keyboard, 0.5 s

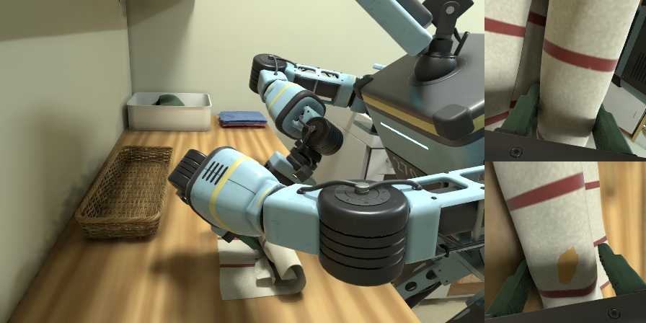R 70 387 694, -56 83 -6, -82 -56 -10, 73. L 83 386 566, 75 66 9, 65 -75 8, 53. Base. Camera 429, 2 37 93, 100 -5 0

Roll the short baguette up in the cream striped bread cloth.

R> a3 f2 s1 x10 L> x5
